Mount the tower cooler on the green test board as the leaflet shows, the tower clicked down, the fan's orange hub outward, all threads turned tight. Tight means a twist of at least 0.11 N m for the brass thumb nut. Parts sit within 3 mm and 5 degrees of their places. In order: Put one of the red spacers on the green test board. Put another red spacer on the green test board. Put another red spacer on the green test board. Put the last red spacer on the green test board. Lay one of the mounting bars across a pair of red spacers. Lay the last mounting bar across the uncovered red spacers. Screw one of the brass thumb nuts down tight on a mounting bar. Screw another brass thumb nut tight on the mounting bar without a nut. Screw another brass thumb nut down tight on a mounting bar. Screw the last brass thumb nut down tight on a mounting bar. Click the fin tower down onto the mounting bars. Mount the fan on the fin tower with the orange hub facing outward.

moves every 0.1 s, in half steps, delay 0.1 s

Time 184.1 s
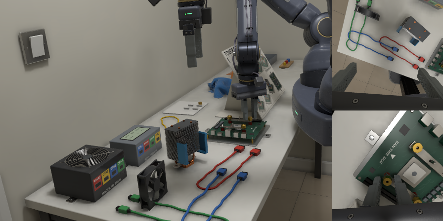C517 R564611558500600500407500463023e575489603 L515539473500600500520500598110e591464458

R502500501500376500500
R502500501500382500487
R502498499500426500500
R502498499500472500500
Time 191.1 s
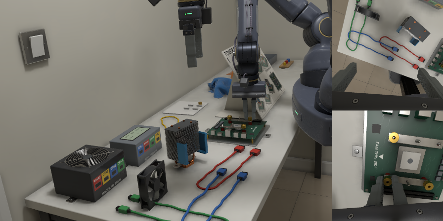C517 R564611558501600500407501537014e576486598 L515539473500600500520500598110e591464458

R501500502500616500500
R501500502500614500500
R501500502500614500500
R501500502501614502500
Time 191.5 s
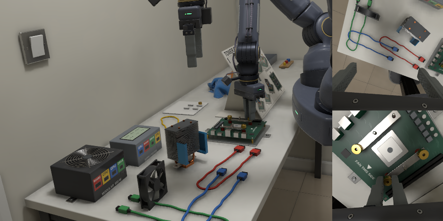C517 R564611558500600500465500594014e577482591 L515539473500600500520500598110e591464458

R501500502501616502500
R501498502500616500500
R501498502500616500500
R501498502500616500500
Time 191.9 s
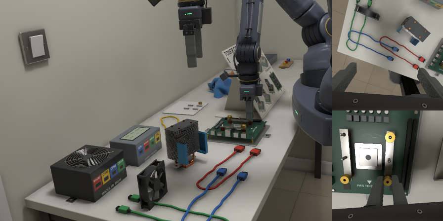C517 R564611558500600500544500590014e579479581 L515539473500600500520500598110e591464458

R501498502502616499500
R501498502502614499500e509494462
R501498502500616500500
R501498502501608502500
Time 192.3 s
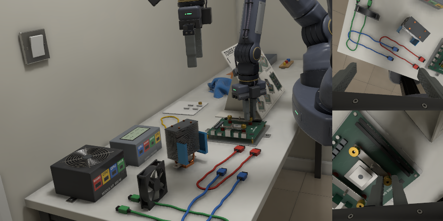C517 R564611558501600500596499527014e581477573 L515539473500600500520500598110e591464458

R501498502501582502500
R502500501500496500500
hold
hold
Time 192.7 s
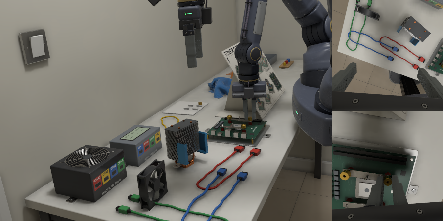C517 R564611558500600500598500482014e582476569 L515539473500600500520500598110e591464458

hold
hold
R502500501500516500500
R502500501500530500500
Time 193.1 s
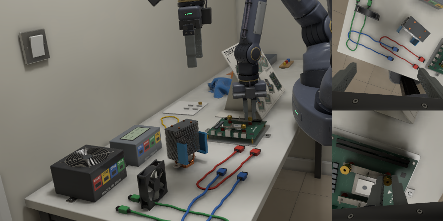C517 R564611558500600499599500489014e582477570 L515539473500600500520500598110e591464458

R502500499500524500500
hold
hold
R502498499500512500500
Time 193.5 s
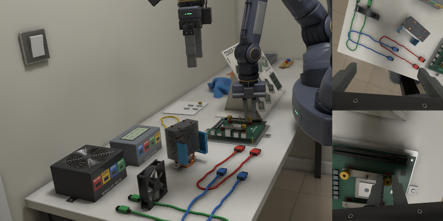C517 R564611558500600500597499477014e582476568 L515539473500600500520500598110e591464458

R502498499500520500500
R502498499500516500500
hold
hold
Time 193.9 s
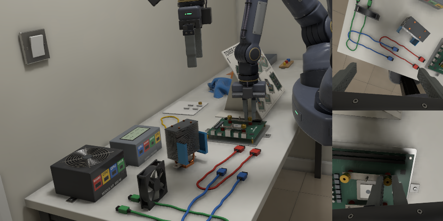C517 R564611558501600500595499468014e583476567 L515539473500600500520500598110e591464458

R502498499498502501510
hold
hold
R502498499500500500500
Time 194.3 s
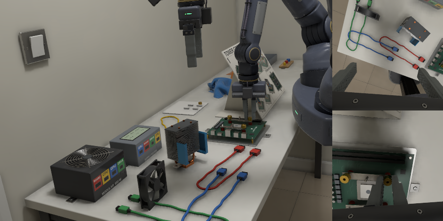C517 R564611558500600499595499467014e583476568 L515539473500600500520500598110e591464458

hold
R501500502
hold
hold
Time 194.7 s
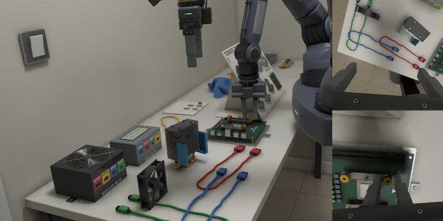C517 R564611558500600499595499467024e583476567 L515539473500600500520500598110e591464458

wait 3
R504498501
hold
hold
R502500501
hold
hold
R501484502
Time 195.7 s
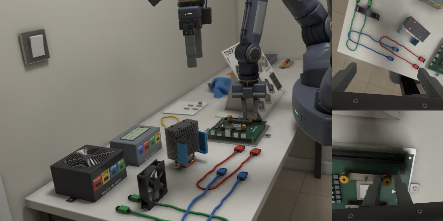C517 R565611558500600499595499467024e583476568 L515539473500600500520500598110e591464458

R499468502500498500500
R482466509501486502500
R460476519501472502500
R428488534500452500500e476514564
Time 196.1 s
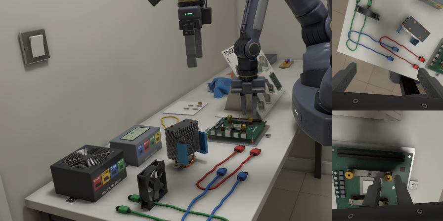C517 R563606559500600499596500471024e586473570 L515539473500600500520500598110e591464458

R404498544500436500500
R394504551500426500500
R392504552500424500500
R390504552501422502500
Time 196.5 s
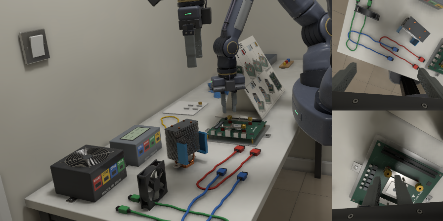C517 R545605567501600499599500513024e580478584 L515539473500600500520500598110e591464458

R389504551501422502500
R390504552501420502500
R398504559501420502500
R426504572501420502500
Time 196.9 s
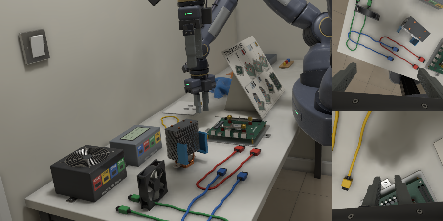C517 R521606578500600500577500564024e571490597 L515539473500600500520500598110e591464458

R457504588501418502500
R497504602501418502500
R525502615501418502500e536516588
R540502618500422500500
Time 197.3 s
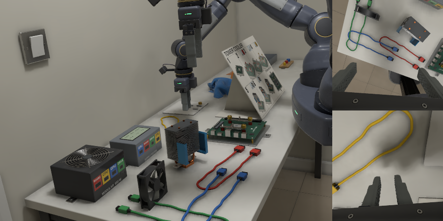C517 R511607595500600500529500596024e570498610 L515539473500600500520500598110e591464458

R543504621500420500500
R541504613500422500500
R541504615500422500500
R540504611500426500500
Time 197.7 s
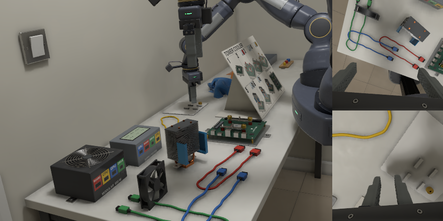C517 R519608620500600500473500596024e581501627 L515539473500600500520500598110e591464458

R538504604502432499500
R529502577502448501500
R517500549501466502500
R508498523500482500500
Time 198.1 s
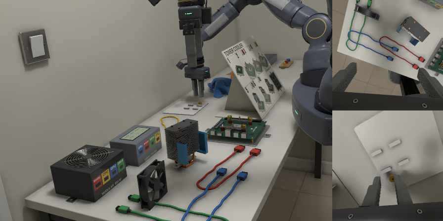C517 R527609641500600500432500574024e590504638 L515539473500600500520500598110e591464458

hold
hold
hold
hold
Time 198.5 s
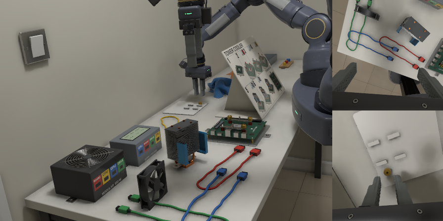C517 R527609644500600500427500568024e591505639 L515539473500600500520500598110e591464458

hold
R501498496
hold
hold
hold
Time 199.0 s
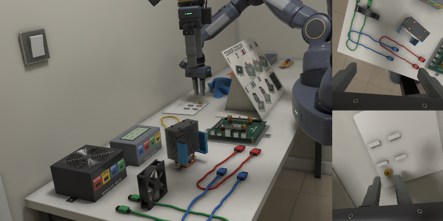C517 R527609644500600500427500568024e591504639 L515539473500600500520500598110e591464458

R500518500500496500500
R500538500500492500500
R502548499500488500500e489538513
R502542499500488500500
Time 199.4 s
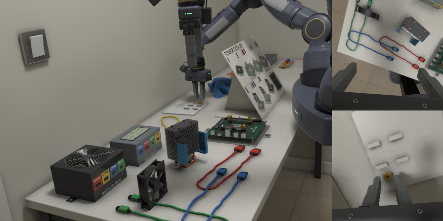C517 R527614644500600500424500565024e590507640 L515539473500600500520500598110e591464458

R501526498
hold
hold
R502498499501500502486
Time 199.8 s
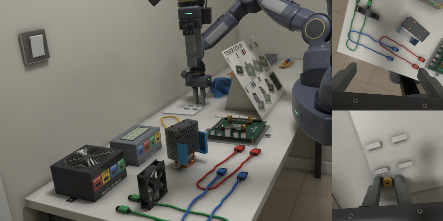C517 R527619644500600500422500562024e588512641 L515539473500600500520500598110e591464458

hold
hold
hold
hold
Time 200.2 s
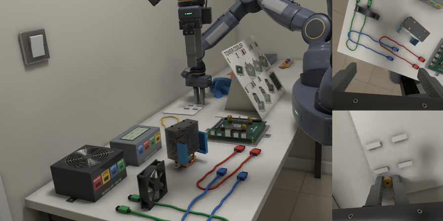C517 R527619644500600500421500562014e589511641 L515539473500600500520500598110e591464458

hold
hold
R502498499500500500495
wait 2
R502482499
R501462498
R499436490500494500500
R500426477500486500500
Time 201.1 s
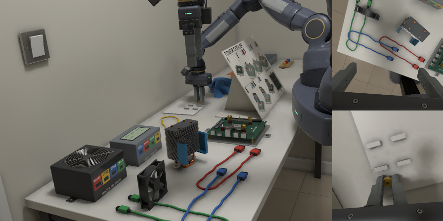C517 R527616644500600500422500562014e590509641 L515539473500600500520500598110e591464458

R497440449500468500500
R495468419499450498500
R491486391499434498500
R492496378500428500500
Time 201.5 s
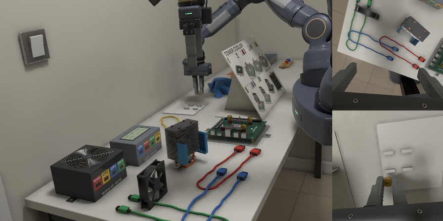C517 R526605634500600500410500543014e591502638 L515539473500600500520500598110e591464458

R492498372500422500500e467504476
R494498371500422500500
R499498368498418501500
R510500367498418501500
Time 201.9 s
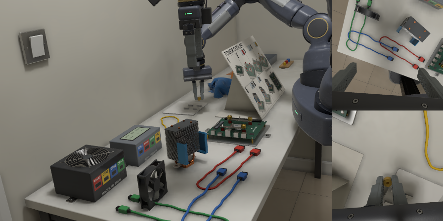C517 R524604608500600500400500491014e585501632 L515539473500600500520500598110e591464458

R523500371500420500500
R536498372500418500500
R541498377498420501500e466508466
R542500381498422501500e463512462
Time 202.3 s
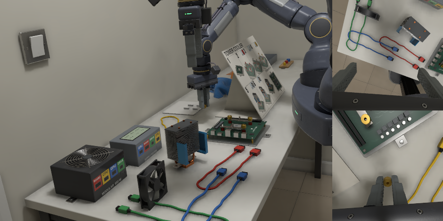C517 R528604581500600500423501437014e577502624 L515539473500600500520500598110e591464458

R541500383498424501500e461514455
R538502395500432500500e462514450
R531508421500450500500e466518459
R521512449500468500500
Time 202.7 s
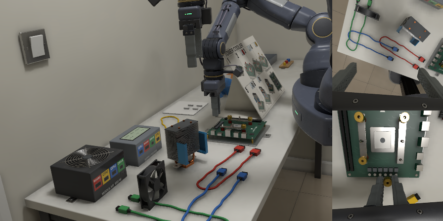C517 R536605557500600500467500406014e569504615 L515539473500600500520500598110e591464458

R512510476498484501500
hold
hold
R501498502
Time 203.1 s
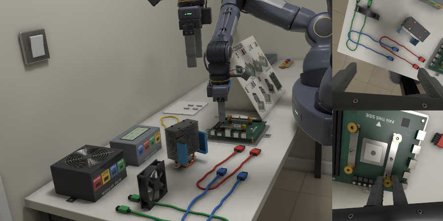C517 R539607550500600500482500402014e566506611 L515539473500600500520500598110e591464458

hold
hold
hold
R501498502
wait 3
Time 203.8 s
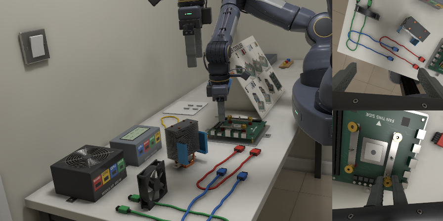C517 R539606551500600500481500402014e566506611 L515539473500600500520500598110e591464458

R502502501
R502506501
R504510501
R504510499
R504510499
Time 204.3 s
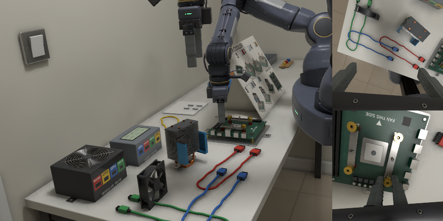C517 R539608551500600500481500402014e566507611 L515539473500600500520500598110e591464458

R502512499
R502512499
R502512501
hold
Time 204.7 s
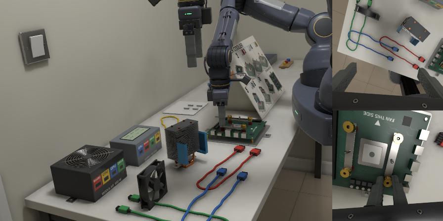C517 R539611550500600499481500402014e565508611 L515539473500600500520500598110e591464458

hold
R502504501502548499500
R502504501502598499500e499486482
R502504501500624500500
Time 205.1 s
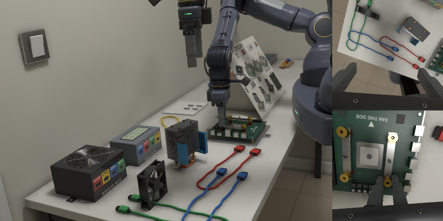C517 R539611550500600500460500408014e564507610 L515539473500600500520500598110e591464458

R502502501500626500500
R502502501500624500500e501478475
R502502501500626500500
R501502502500624500500
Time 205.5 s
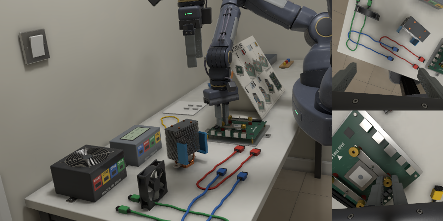C517 R539611550500600500404500473014e565502605 L515539473500600500520500598110e591464458

R501502502500626500500
R501502502500626500500e504480468
R501502502500626500500
R501502502500628500500
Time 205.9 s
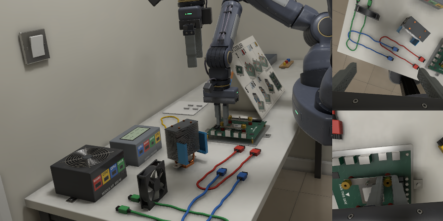C517 R539611550500600500418500557014e566497599 L515539473500600500520500598110e591464458

R501502502500628500500
R501502502500628500500e506480461
R501502502500626500500
R501502502500628500500
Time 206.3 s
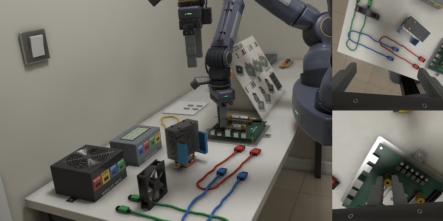C517 R539611550500600500494500600014e568492591 L515539473500600500520500598110e591464458

R501502502500628500500
R501502502500628500500
R501502502500628500500e508486454
R501502502500628500500
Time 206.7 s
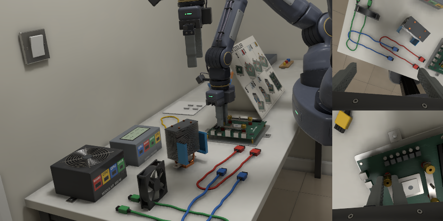C517 R539611550500600500575500567014e570488582 L515539473500600500520500598110e591464458

R501502504500626500500
R501502504502626501500
R501502504502626501500e511494449
R502502501502628499500
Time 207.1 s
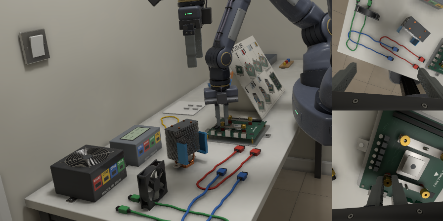C517 R539611550500600500599500483014e573485572 L515539473500600500520500598110e591464458

R502502501500618500510e513498441
R501502502501576502509
R501502502501532502500
hold
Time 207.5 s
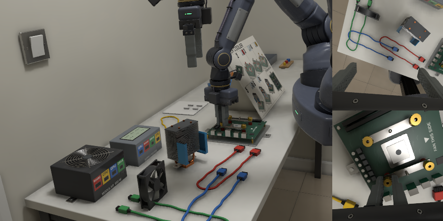C517 R539611550500600500567500426019e575484562 L515539473500600500520500598110e591464458

R502500501500492500500
R504498501500450500500
R502498501500404500500
R502498501500380500500
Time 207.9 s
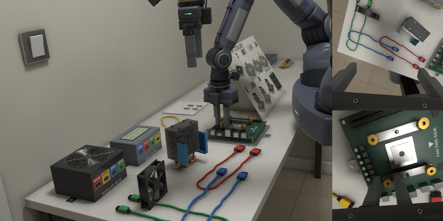C517 R539611551500600500582500443023e575484563 L515539473500600500520500598110e591464458

R500498500500376500500
R502498499500378500500
R502500499500378500500e485512552
R502500501500374500500
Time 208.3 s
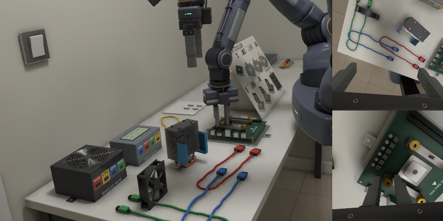C517 R539611550500600500596500527023e573485572 L515539473500600500520500598110e591464458

R501500502500374500500
R502498501500378500500
R502498499500376500500
R502500501500374500500
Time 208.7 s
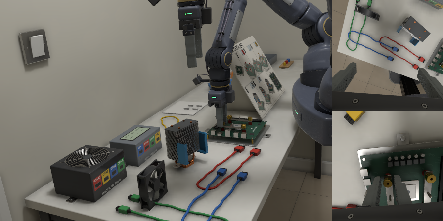C517 R539611551500600500539500592023e570488582 L515539473500600500520500598110e591464458

R502500501500376500500e487528551
R502500501500376500500
R502498501500378500500
R502498499500376500500
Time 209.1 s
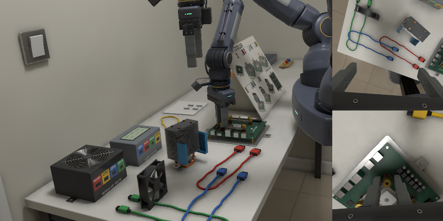C517 R539611551500600500452500588023e568493592 L515539473500600500520500598110e591464458

R502500499500376500500
R502500499500374500500
R502500501500374500500
R502498501500376500500e493532535
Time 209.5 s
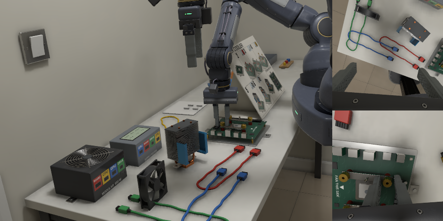C517 R539611550500600500402500518023e566498599 L515539473500600500520500598110e591464458

R502500501500374500500
R502500499500374500500
R502498499500376500500
R502498499500374500500
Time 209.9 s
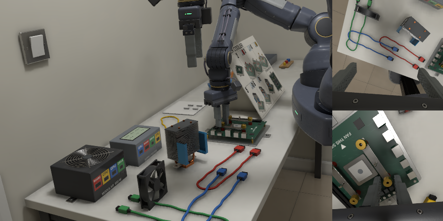C517 R539611551500600500425500434023e565503606 L515539473500600500520500598110e591464458

R502498501500384500487e496528522
R502500501500424500500
hold
hold
